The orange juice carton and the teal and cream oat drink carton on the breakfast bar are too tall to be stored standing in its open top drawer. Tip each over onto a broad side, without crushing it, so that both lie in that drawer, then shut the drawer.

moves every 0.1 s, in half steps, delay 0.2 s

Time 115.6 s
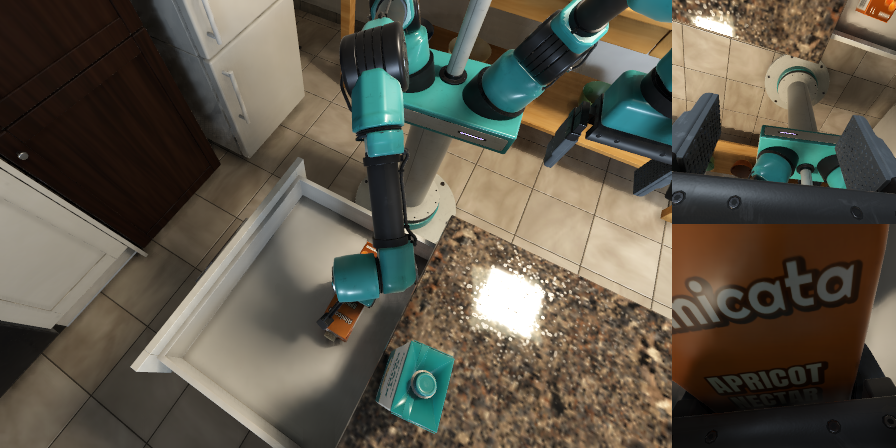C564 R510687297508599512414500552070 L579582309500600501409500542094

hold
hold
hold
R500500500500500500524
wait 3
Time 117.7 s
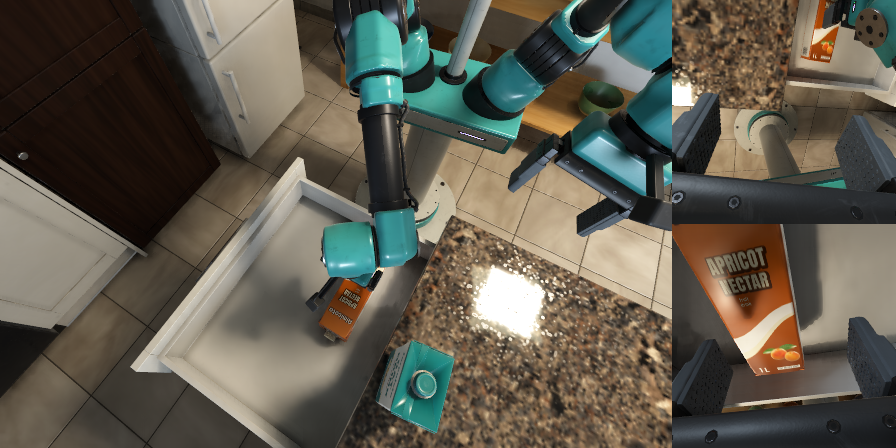C564 R505663304508599512414500552094 L567593301465593486419478554094

R444454574 L464532477474500528500
R446458573 L465532476473498526500
R444460574 L465532476471496525500
R446460575 L465532476470494524500
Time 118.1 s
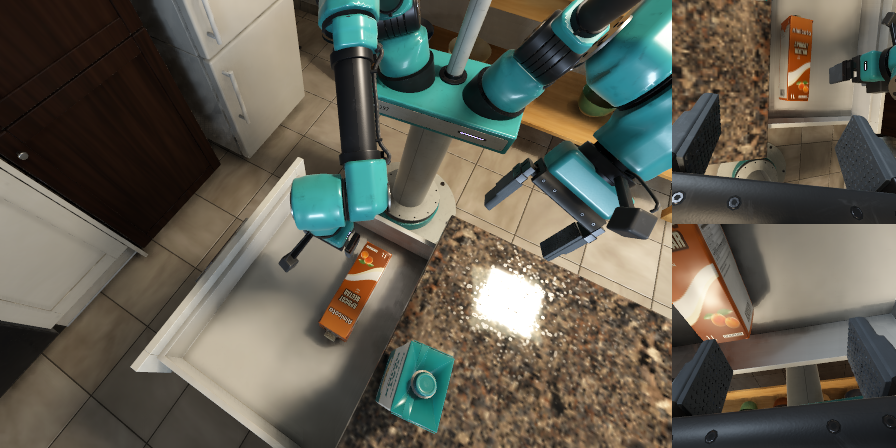C564 R493653319508599512414500552094 L559600296445579471426470560094

R444462574 L465532476470492521500
R446464573 L467532474468490519500
R450466568 L467532474468488517500
R457472558 L471530473466484512500
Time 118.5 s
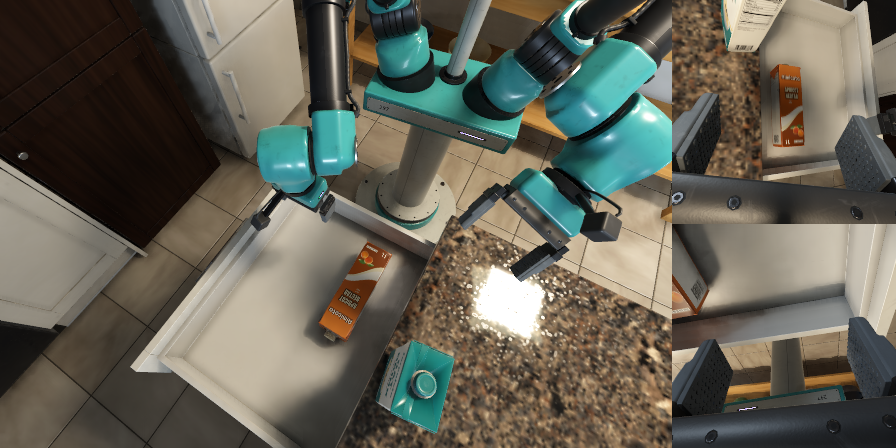C564 R481644335508599512414500552094 L551607290435560454428471563094

R463478548 L471530473468482508500
R470482541 L472530474469482507500
R480486530 L474528473468480505500
R482490522 L476526472469480504500
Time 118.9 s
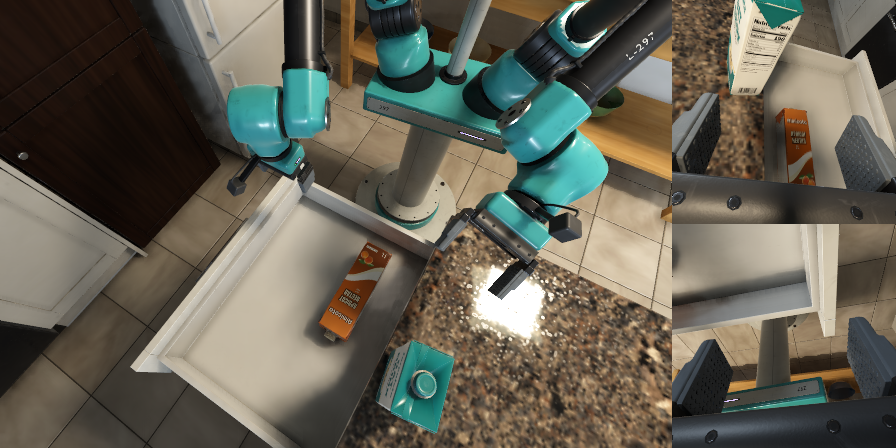C564 R471638349508599512414500552094 L545613284436540434424479561094

R489496512 L476526472470478502500
L479522472470478502500
L478522471470476500500
L481518471474478498500
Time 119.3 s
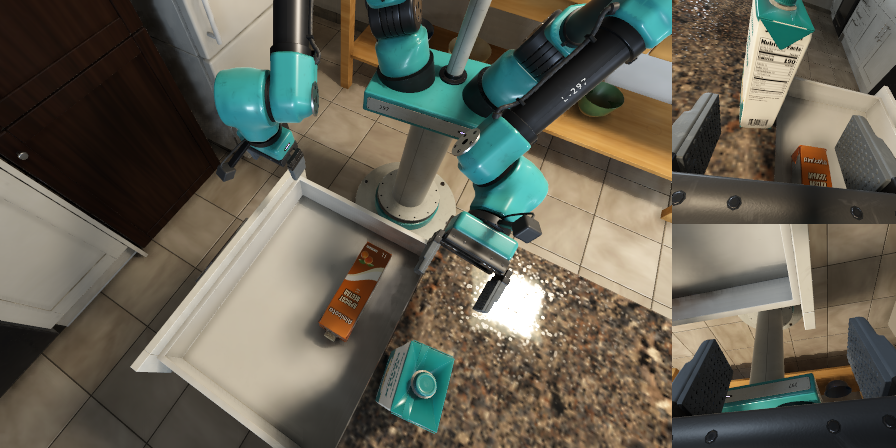C564 R467636354508599512414500552094 L539619278447521418416491553094

R500500500 L485518475483484501500
L491512478490490502500
L495506487
hold
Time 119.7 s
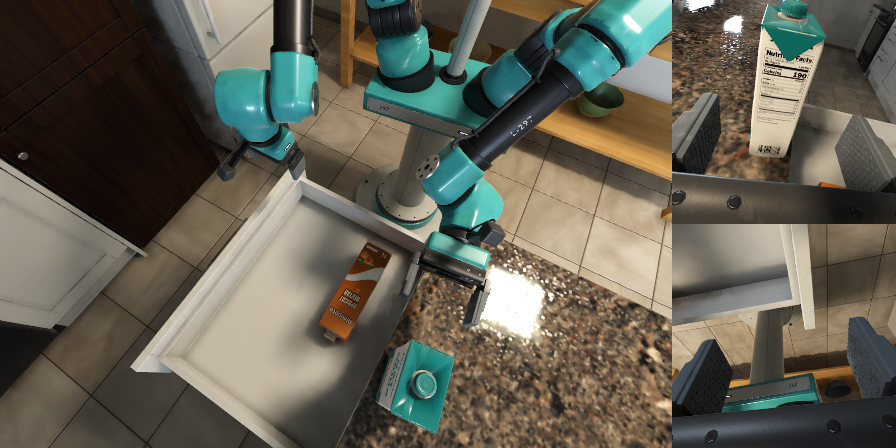C564 R467636354507599512414500552094 L535623272460505409408500540094

L500500500
hold
L497500497
L491498483
L486496468
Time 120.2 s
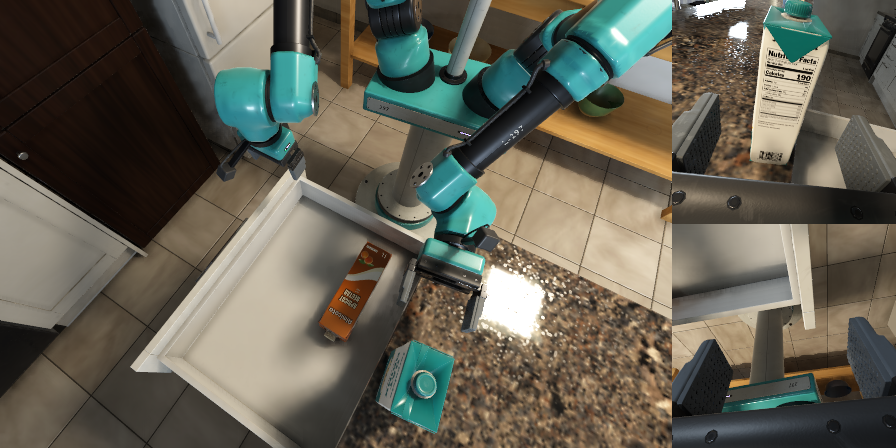C564 R467636354508599512414500552094 L535624270462504408408500538094

L483494460
L480492457500502500500
L482492461
L485492467
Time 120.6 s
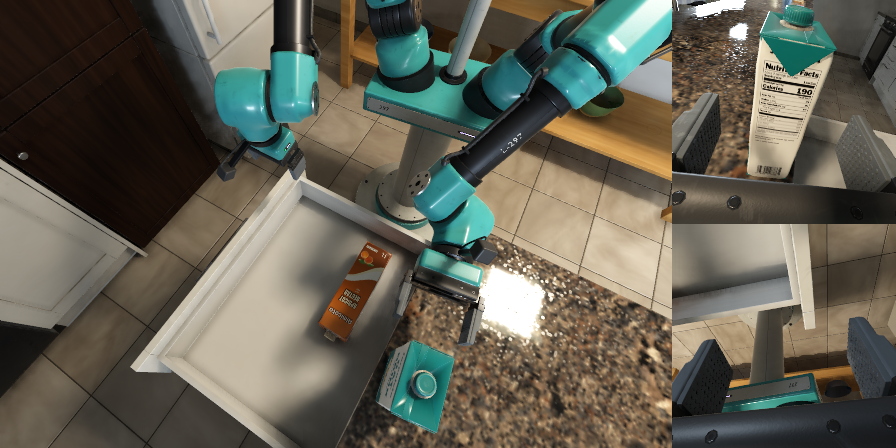C564 R467636354507599512414500552094 L532623264462504408408500538094

L486492471
L488494469
L488494466
L486496468
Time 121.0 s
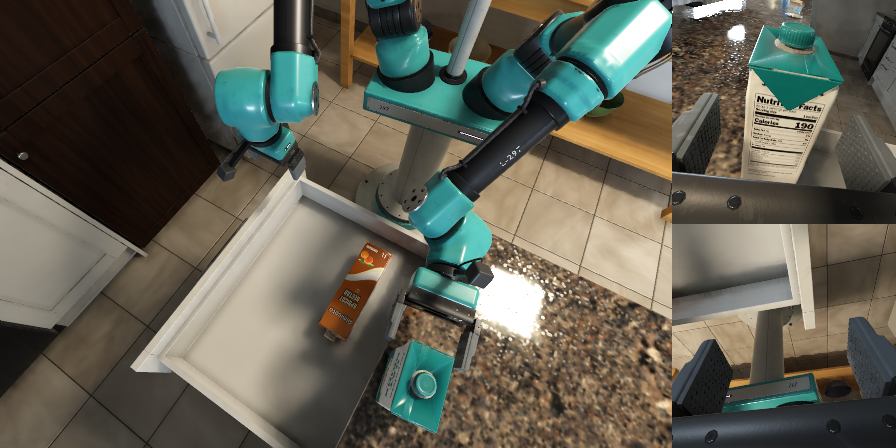C564 R467636354507599512414500552094 L528622257461504408408500539094

L486496468
L488496469
L488496472
L488498478
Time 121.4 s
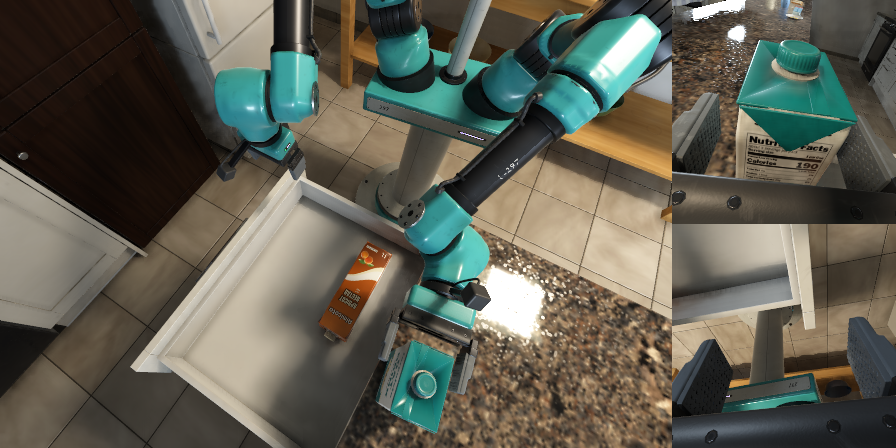C564 R467636354507599512414500552094 L526621249461504408408500539094

L494498486
hold
L500500500
L500500500500500500493
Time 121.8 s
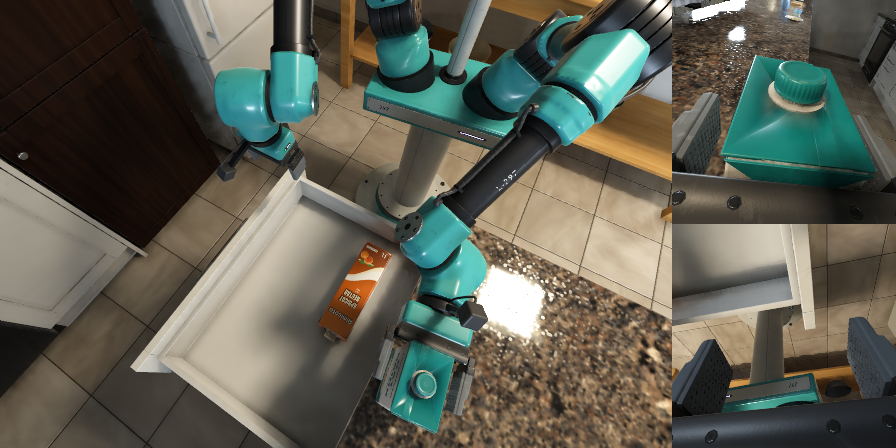C564 R467636354507599512414500552094 L523620244461504408408500539094

hold
hold
L500500500500500500493
hold
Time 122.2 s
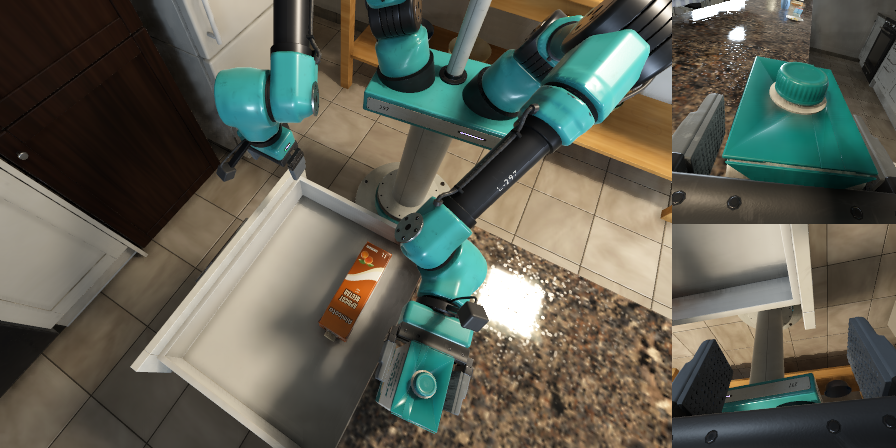C564 R467636354508599512414500552094 L523620244461504408408500539087

L499500501500500500493
hold
L500500500500500500493
hold
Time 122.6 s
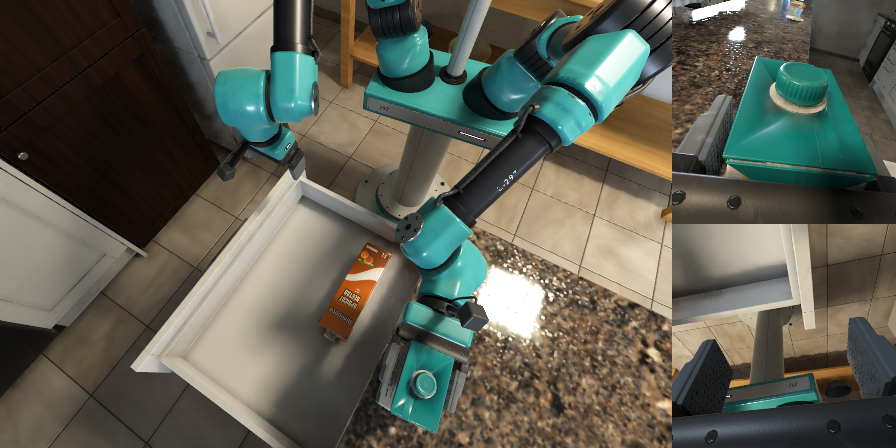C564 R467636354508599512414500552094 L523620244461504408408500539073

L500500500500500500493
hold
L500500500500500500493
hold
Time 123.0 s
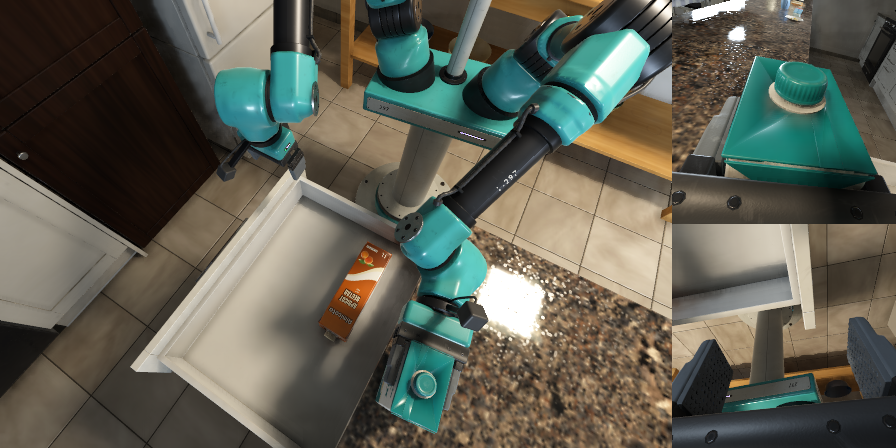C564 R467636354508599512414500552094 L523620244461504408408500539060

hold
L500500500500500500504
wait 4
L501488499
L504474498499496501500
L511458500499486501500
L517452499497478503500
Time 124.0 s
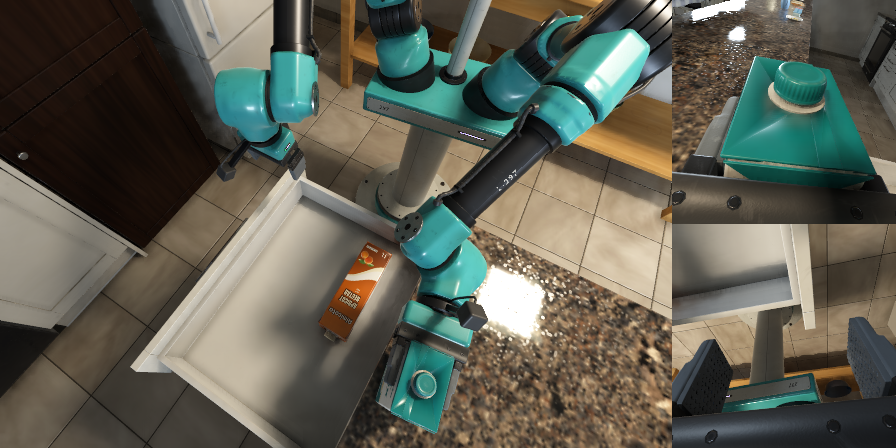C564 R467636354508599512414500552094 L523620244461504408408500539060

L523458499497472503500
L527472498499468501500
L528488499499464501500
L528502499499466501500
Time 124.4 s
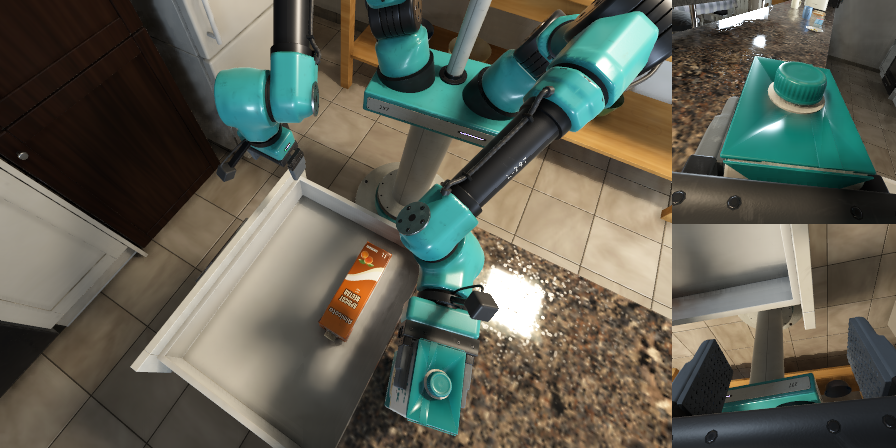C564 R467636354508599512414500552094 L527613244475503403403500525060

L526512502500468500500
L521518501501472501500
L513522501501480501500
L508516500500488500500
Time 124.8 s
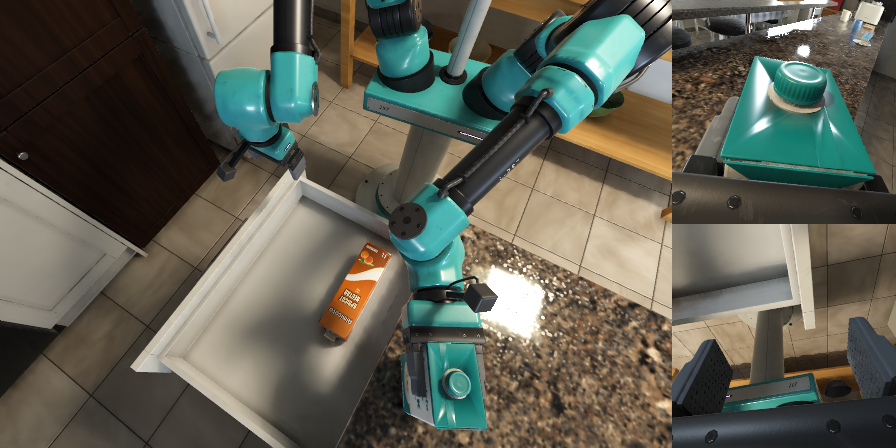C564 R467636354507599512414500552094 L533613244499503400400500501060

L504508498
hold
hold
hold
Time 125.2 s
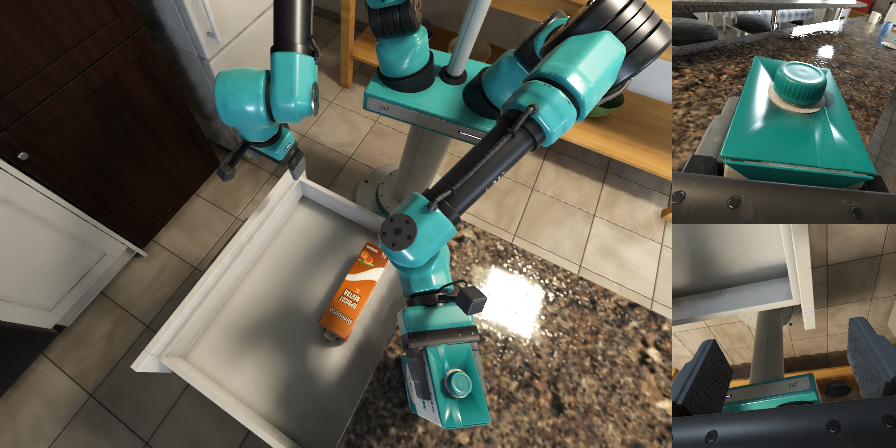C564 R467636354508599512414500552094 L535618244510504401400500490060

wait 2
L499498501
L500504500
L500508500
L500508500
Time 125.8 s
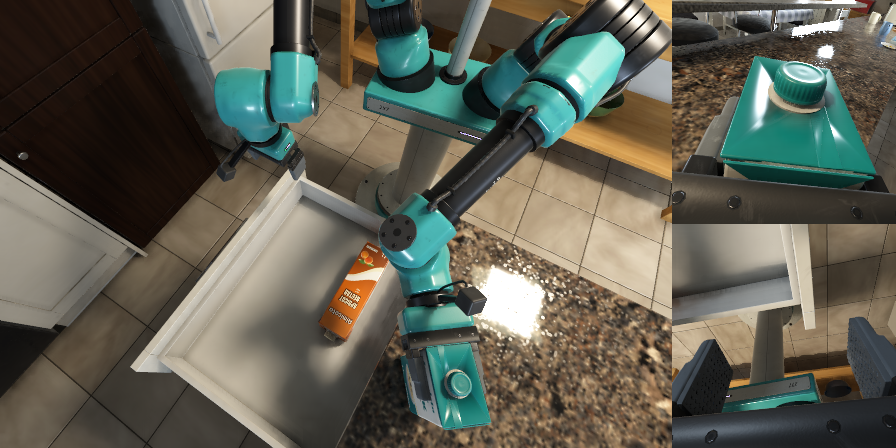C564 R467636354508599512414500552094 L535618244510504401400500490060

L499506501
L500508500
L500510500
L500496500
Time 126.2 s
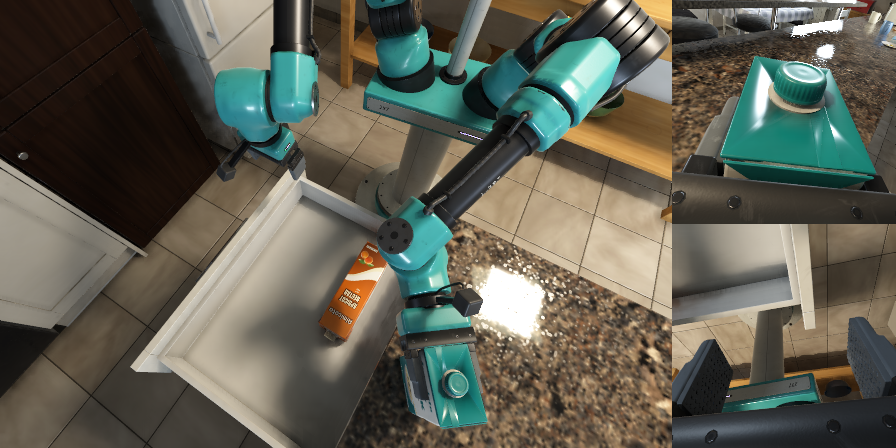C564 R467636354508599512414500552094 L535620244510504401400500490060

hold
hold
hold
hold
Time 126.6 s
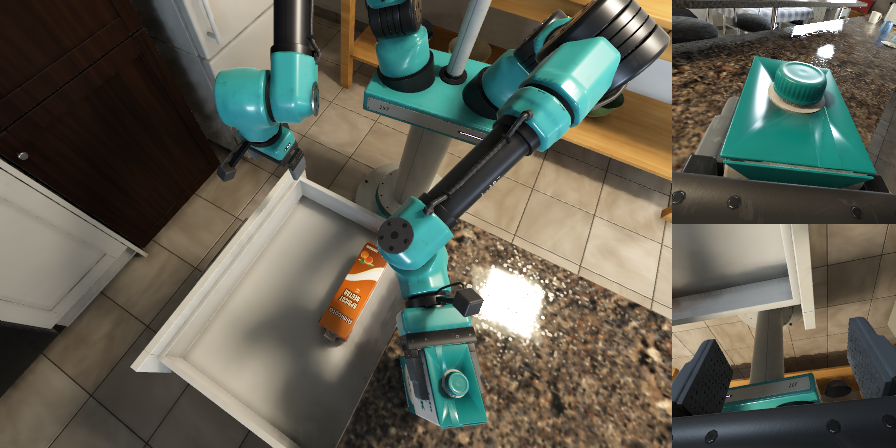C564 R467636354508599512414500552094 L535620244510504401400500490060

hold
L500500500499500501534
hold
hold
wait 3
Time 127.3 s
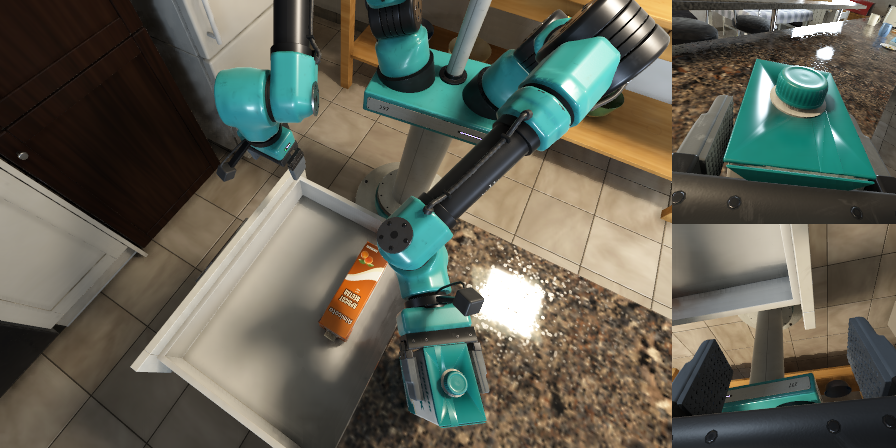C564 R467636354508599512414500552094 L535620244510503401400499490080

hold
hold
L499500518
L497498541
L495496561
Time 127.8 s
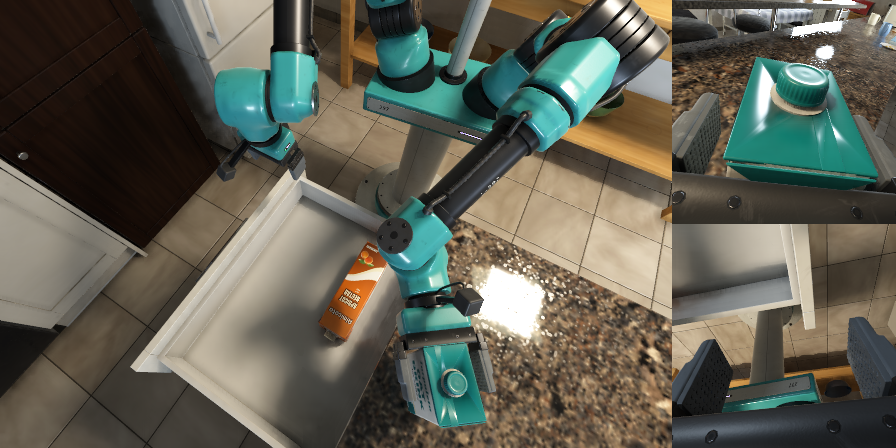C564 R467636354508599512414500552094 L535620244510504401400499490094

L495498569
L492496572499506499500
L494496565497514497500
L497496544494524497500
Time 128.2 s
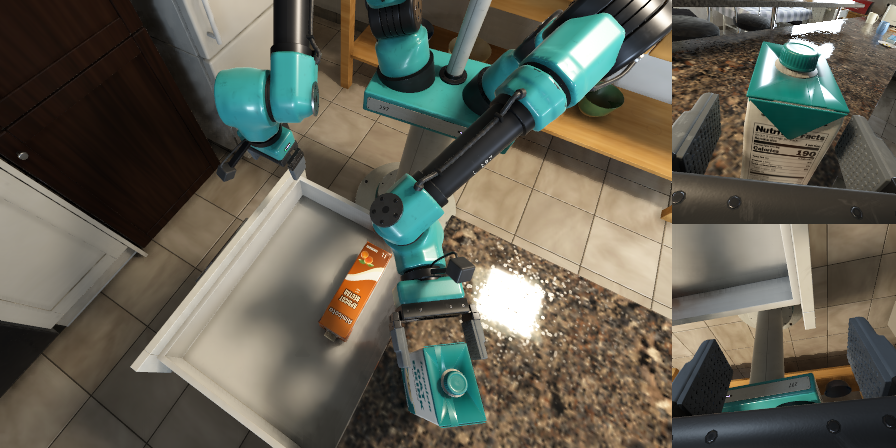C564 R467636354508599512414500552094 L534619256509504401400499491094

L505498521494532497500
L512500508496536499500
L511500502494536500500
L513504498496538502500
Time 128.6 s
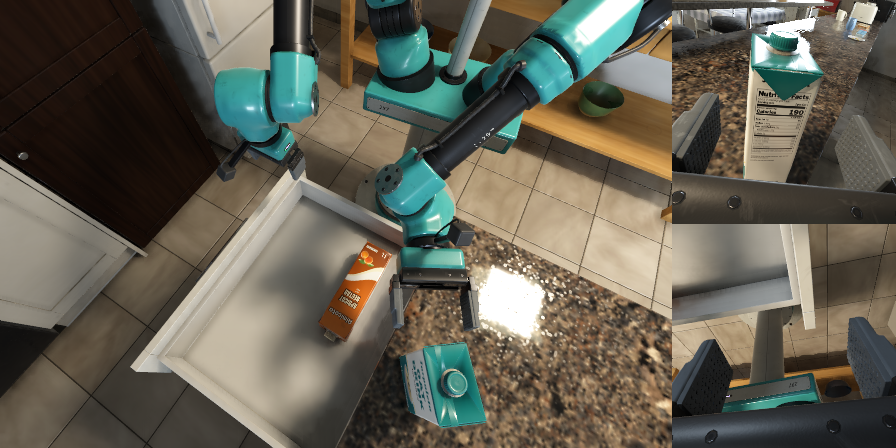C564 R467636354508599512414500552094 L533619266492500400400501508094

L517504494499538501500
L518502492499536501500
L518502490500536503500
L519504488501536501500
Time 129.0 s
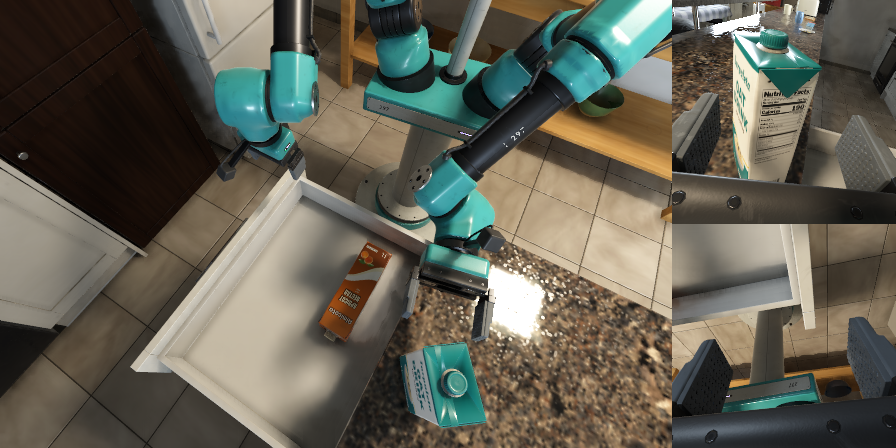C564 R467636354508599512414500552094 L536619266465498406406501535094

L522504485501536501500
L522506485503536500500
L519506485503534500500
L521504484503534500500
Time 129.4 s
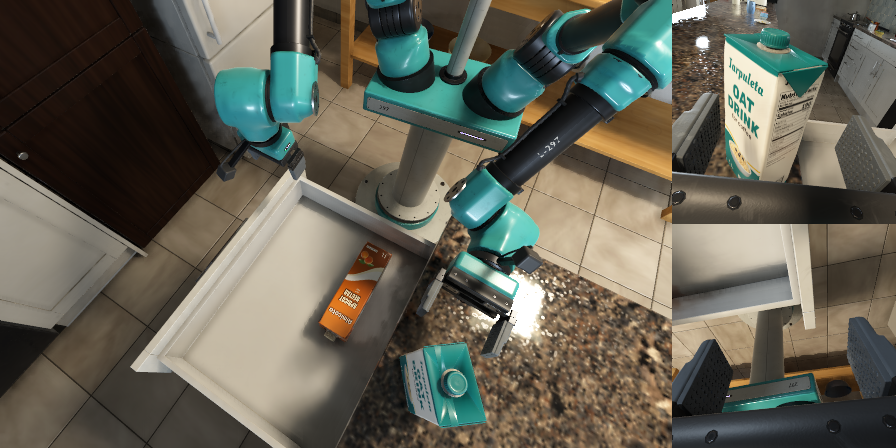C564 R467636354508599512414500552094 L541620263441498419419499559094

L521504484504532498500
L521504484503530497500
L521504484503530497500
L521506484504530496500
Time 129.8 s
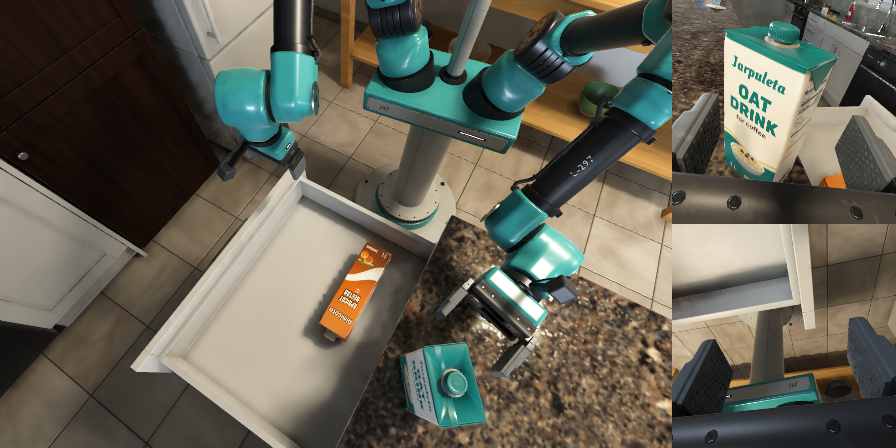C564 R467636354508599512414500552094 L545621260423500436436498577094

L521506484503530494500
L519506482501528493500
L521506481503528491500
L519508482502528489500
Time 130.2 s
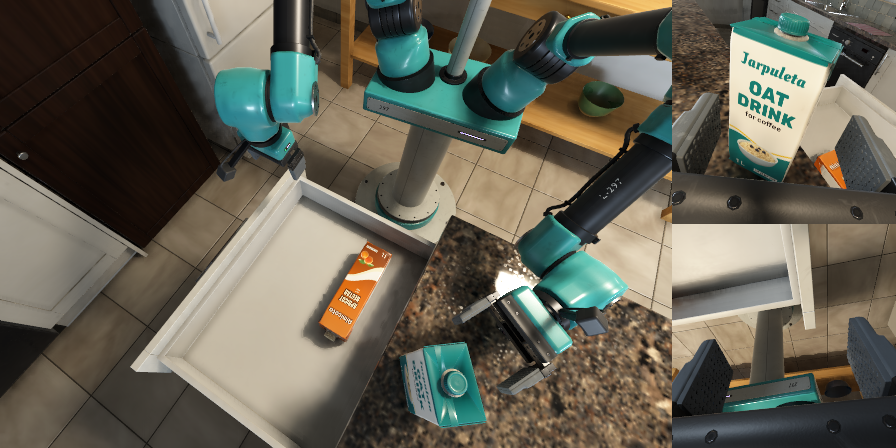C564 R467636354508599512414500552094 L550622256411505454454497589094

L519510482502528489500
L518508481501528487500
L515510481500526486500
L508510486500522486500
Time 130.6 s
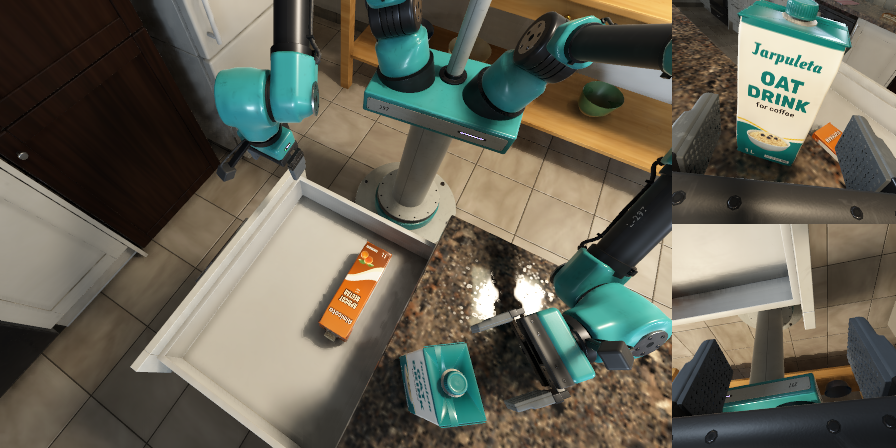C564 R467636354508599512414500552094 L554624253404513474474498596094

L502512489500516489500
L498506493500508494500
hold
hold
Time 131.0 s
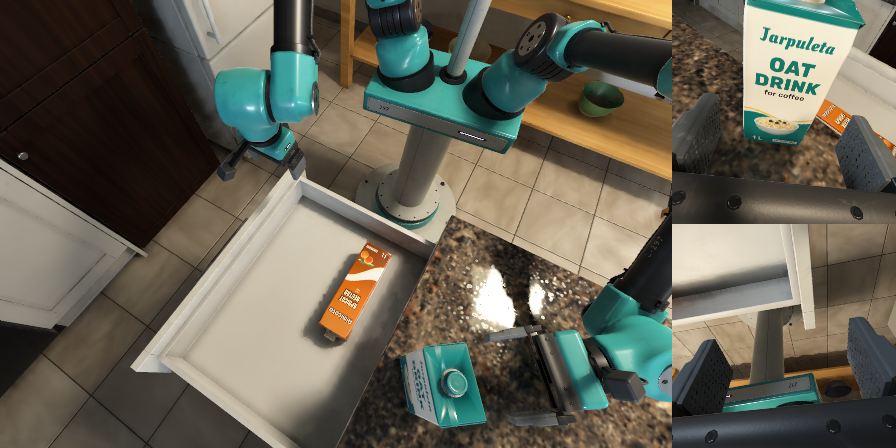C564 R467636354507599512414500552094 L556626249403522490489500599094

hold
L480504501
L460510501500502500500
L452516502
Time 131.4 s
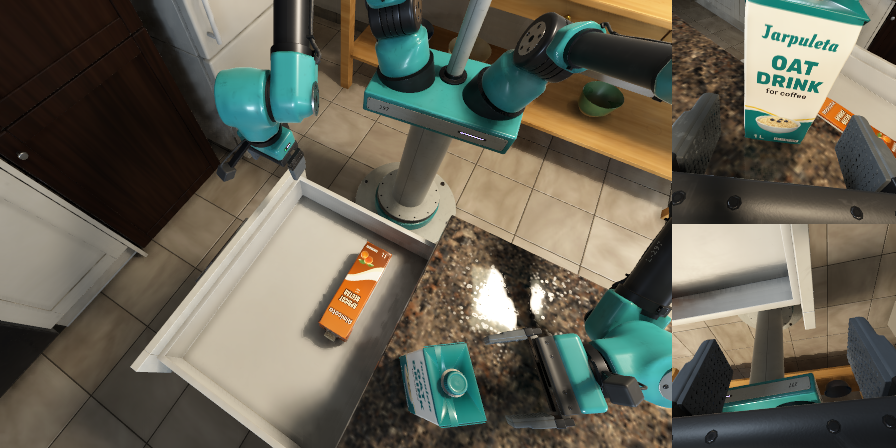C564 R467636354507599512414500552094 L555626249403523490490500600094

L458518499
L460518498
L463516498
L465516497
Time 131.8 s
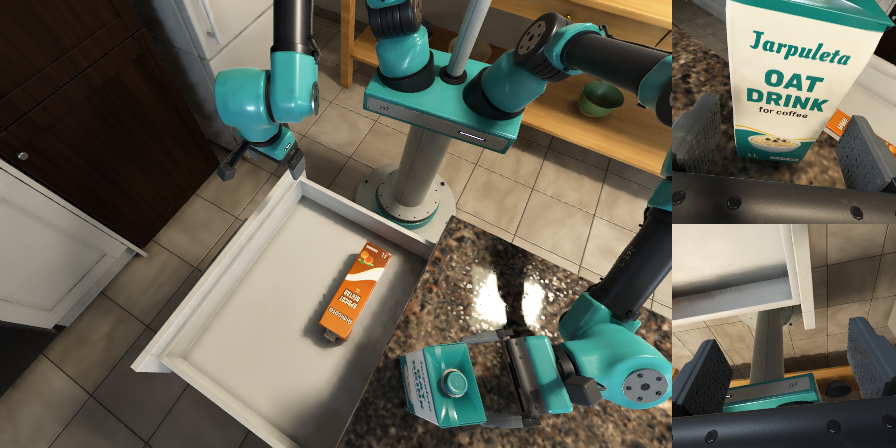C564 R467636354507599512414500552094 L546630249403523491491500600094

L466514495
L465512497
L463508498
L466510498
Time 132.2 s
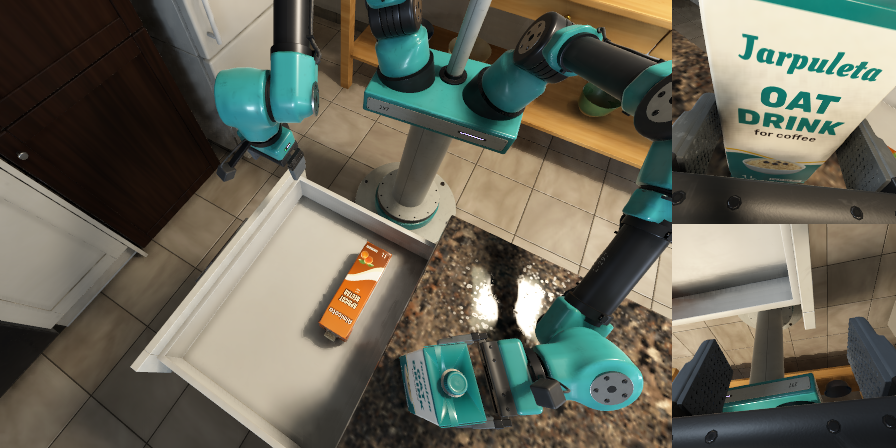C564 R467636354507599512414500552094 L538633248403523491491500600094

L472506498
L483502498
hold
hold
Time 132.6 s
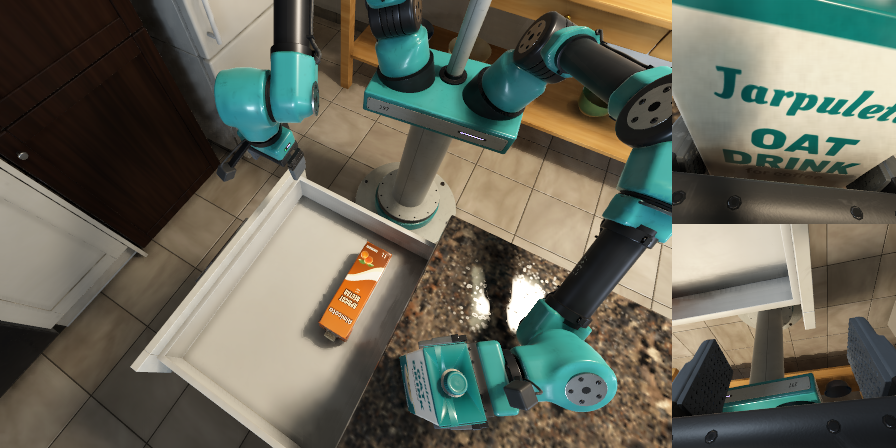C564 R467636354507599512414500552094 L531635248403523491491500600094

L500500500499500501493
hold
L500500500500500500493
hold
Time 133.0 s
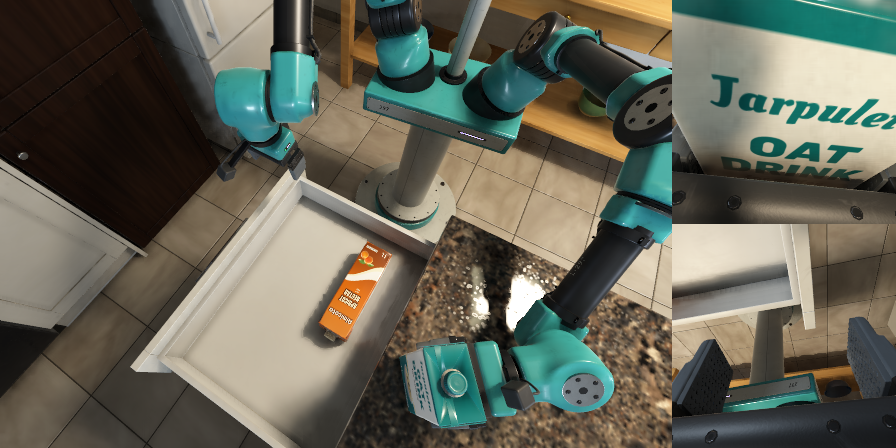C564 R467636354508599512414500552094 L531635248403522491491500600091

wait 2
L494488500502498504500
L489476500507494510500
L480466501516486521500
L474466498525480532500
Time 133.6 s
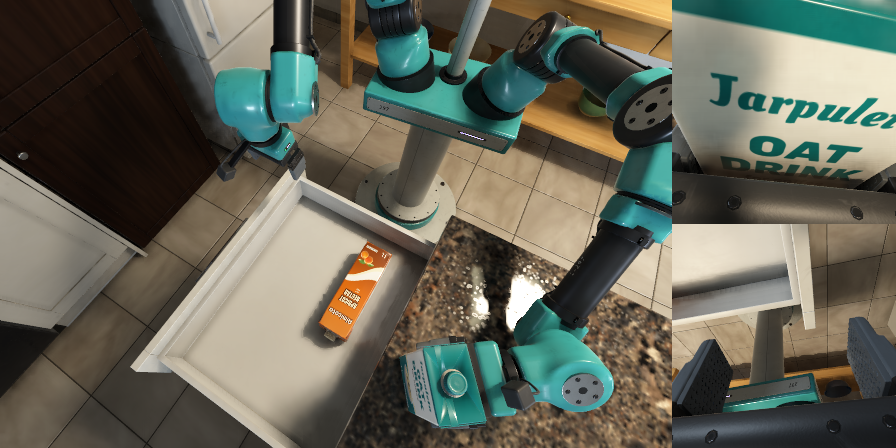C564 R467636354508599512414500552094 L530634248403522491491500600090

L466470501531476534500
L463474504534472534500
L462480505534470534500
L461486504534470534500
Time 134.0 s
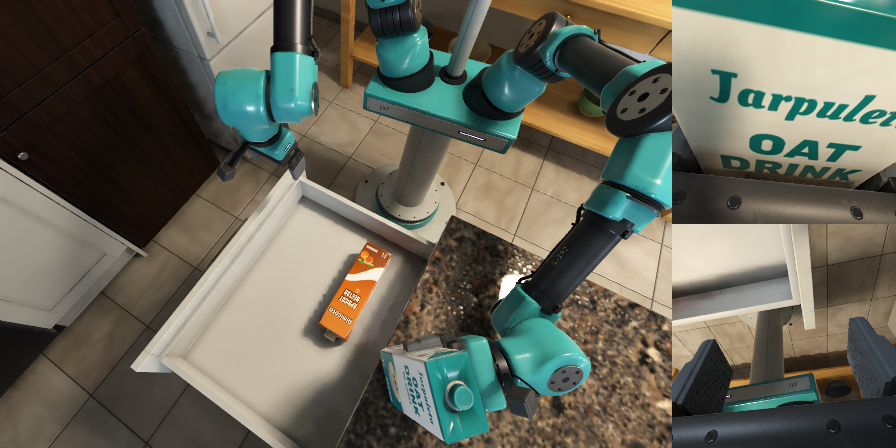C564 R467636354508599512414500552094 L525629247402504480479479596090

L459486506532470533500
L458488510534468531500
L459492511534468531500
L459494514531466532500
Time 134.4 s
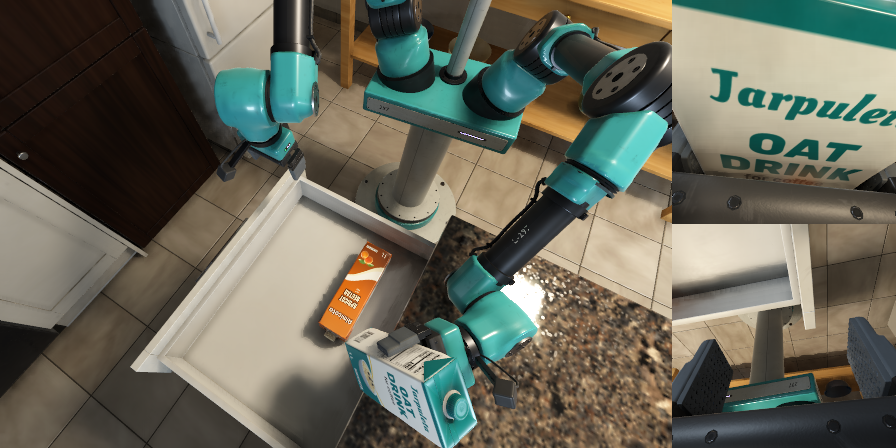C564 R467636354508599512414500552094 L517627248411488457468449580090

L462494514531464532500
L462492517531464532500
L465496517531466532500
L465498520531466532500
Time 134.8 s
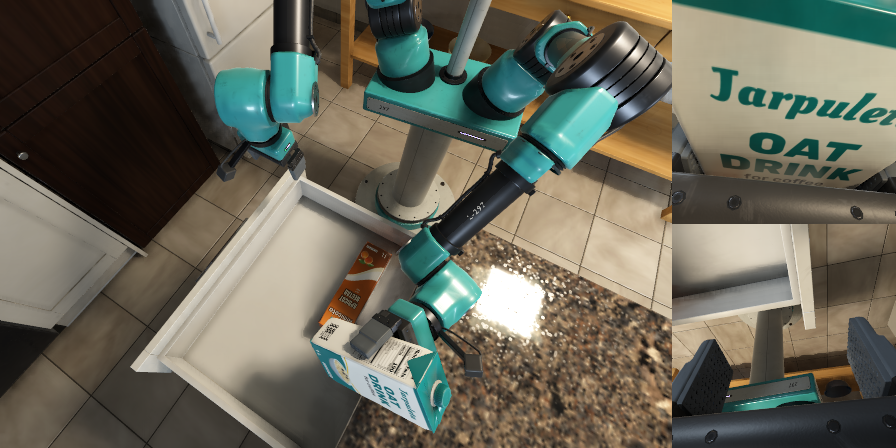C564 R467636354508599512414500552094 L509627251429482432466424555090

L467498521531466534500
L468500522529468533500
L471500522531468534500
L472502524531468534500
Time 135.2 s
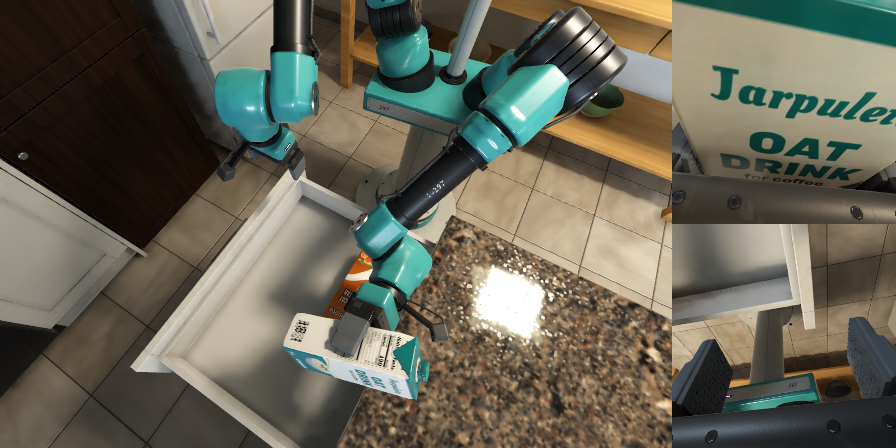C564 R467636354507599512414500552094 L502628255453487413476407527090

L473504526531470534500
L475504526532472536500
L477508528534474534500
L478510529534476534500
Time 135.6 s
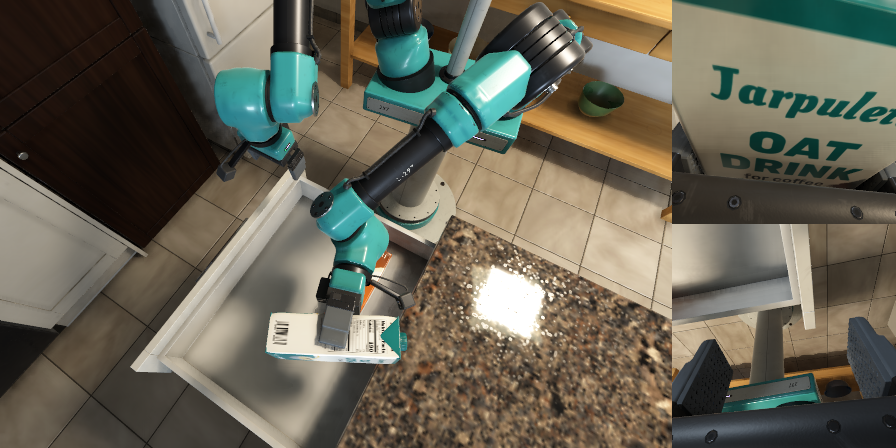C564 R467636354507599512414500552094 L496631260478500402498400500090

L477512530536476534500
L478516532538478536500
L478518532538480533500
L478518535538480533500
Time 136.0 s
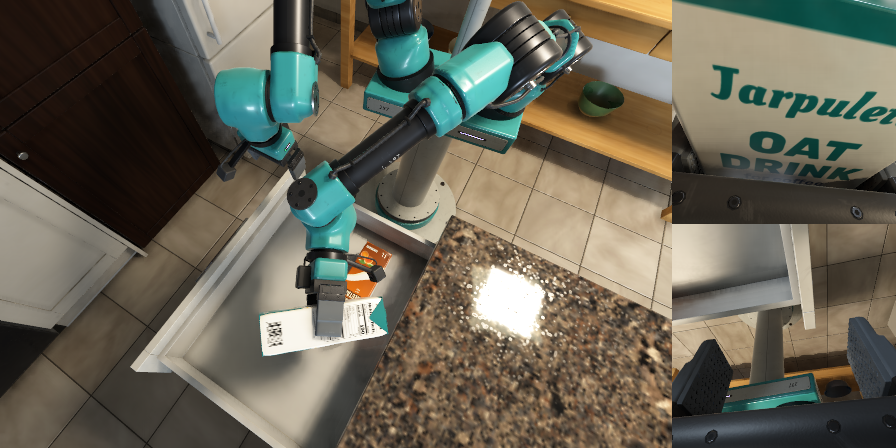C564 R467636354507599512414500552094 L491634267495524403527407476090

L479520537541482533500
L480522536542484531500
L481526537543484530500
L482532540543484530500
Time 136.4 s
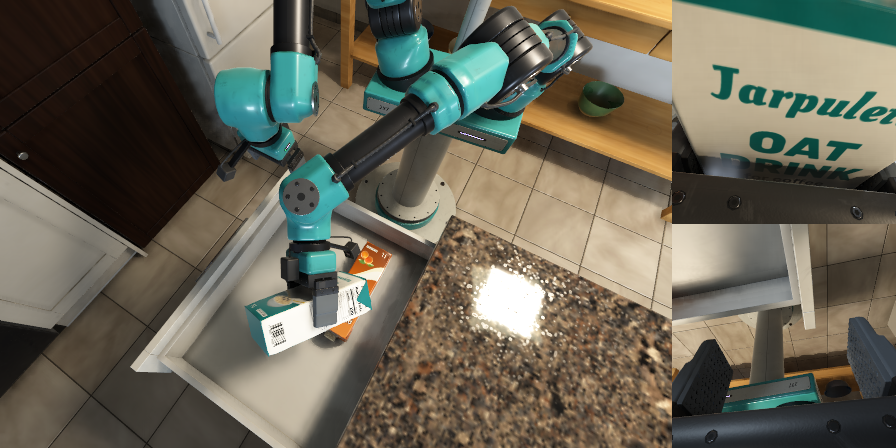C564 R467636354507599512414500552094 L486639275500551414554428457090

L483536539545484528500
L484540540546484527500
L484548543546486524500
L487554543547486523500
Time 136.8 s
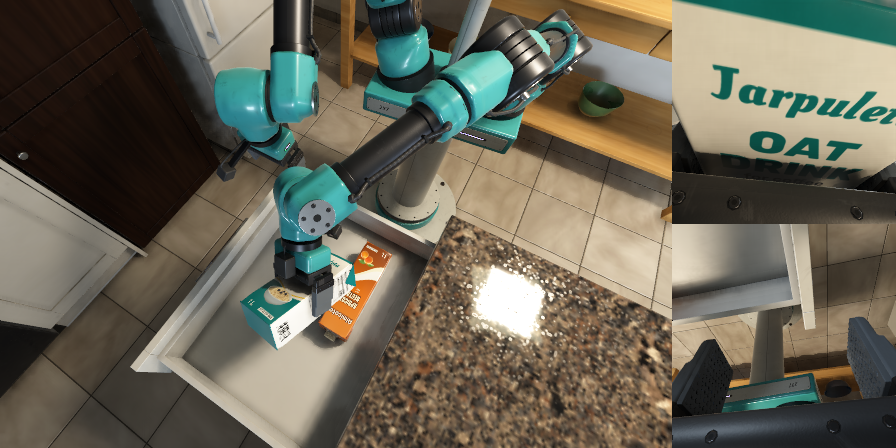C564 R467636354508599512414500552094 L481647283496576436574459446090

L489568541547486520500
L490574537541488514500
L495576528527494506500
L498570520514498500500
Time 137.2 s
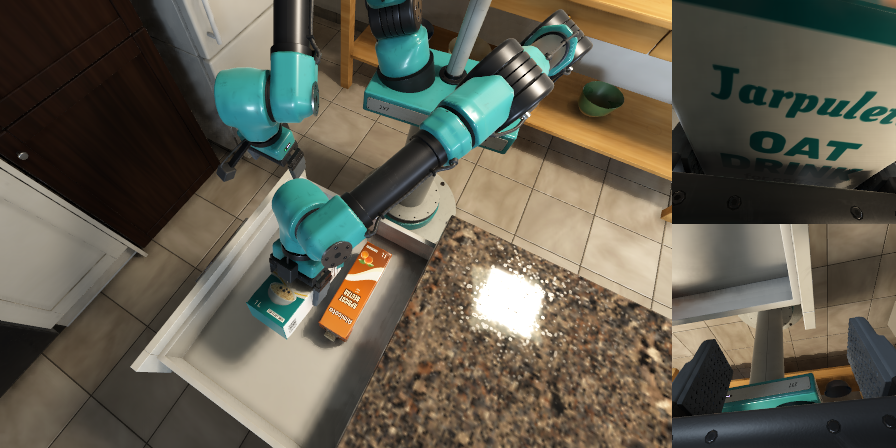C564 R467636354508599512414500552094 L478659293487593465584492447090

L502558513507500496500
L500546508504500496500
L502532504
L502528504501500499500
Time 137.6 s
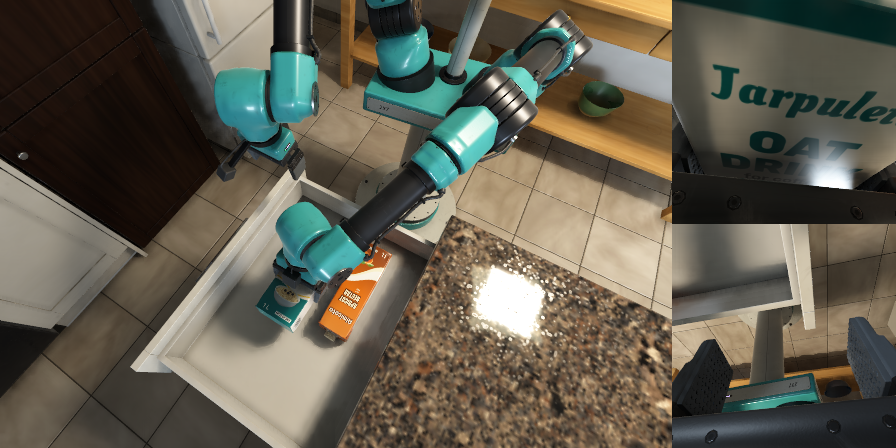C564 R467636354508599512414500552094 L477676298487597479586501449090

L500518503501500499500
L500514503501500499500
L501512501
L500510500501500499500
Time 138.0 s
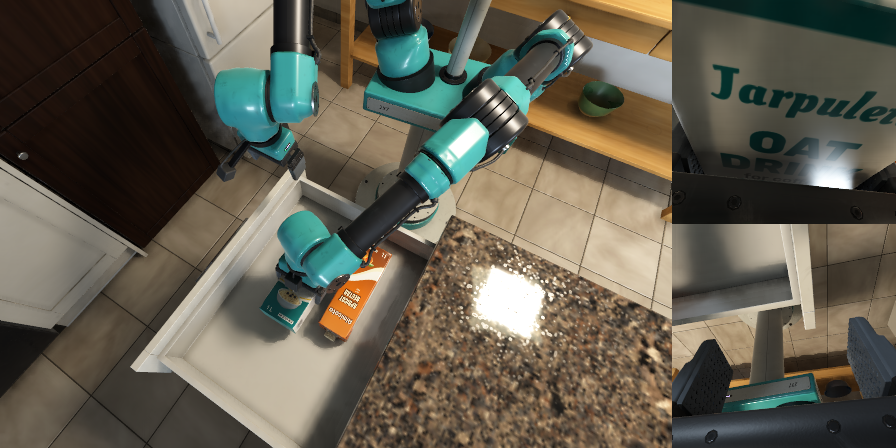C564 R467636354508599512414500552094 L477683298488597480586500449090

L500504500
hold
hold
hold
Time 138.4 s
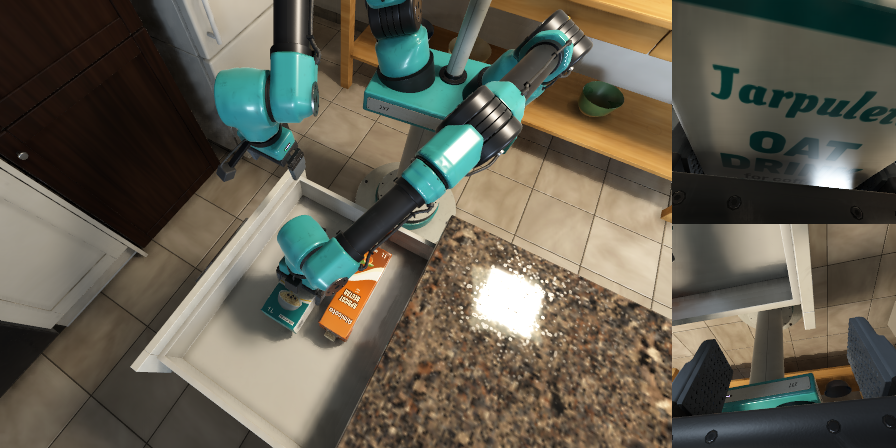C564 R467636354508599512414500552094 L477686299489598481586500449090

L501496501
L500500500
L500504500
L500506500
L501504501
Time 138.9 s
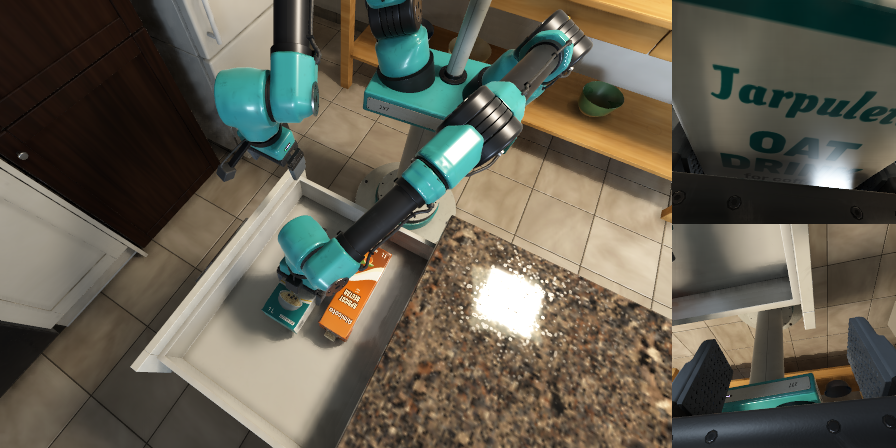C564 R467636354508599512414500552094 L477687298489598481586500449090

L500504500
L500504500
L500506500
L501506501
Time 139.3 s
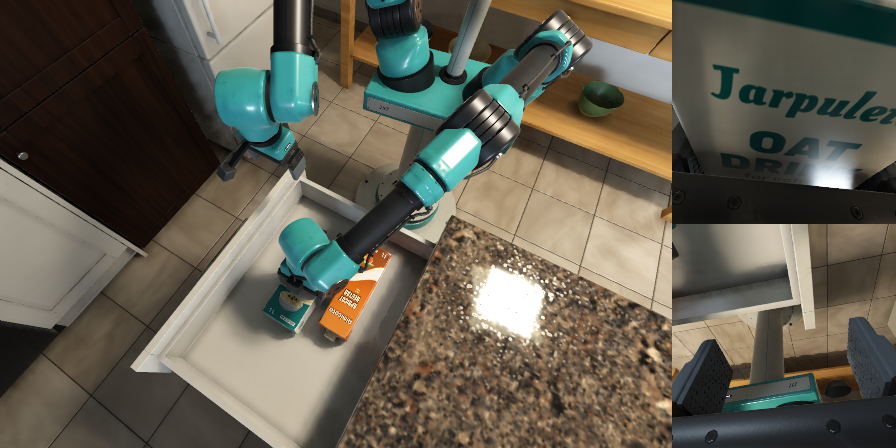C564 R467636354508599512414500552094 L477690298489598481586500449090

L500494500
hold
hold
hold
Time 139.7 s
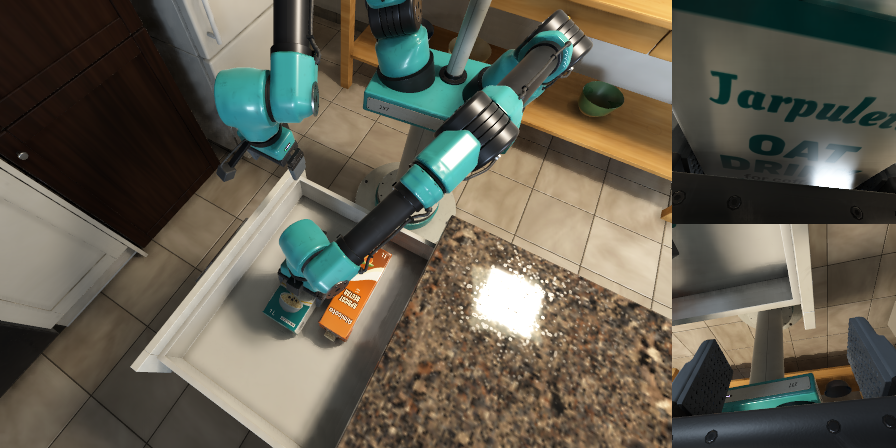C564 R467636354508599512414500552094 L477690298489598481586500449090

hold
hold
L500500500500500500510
hold
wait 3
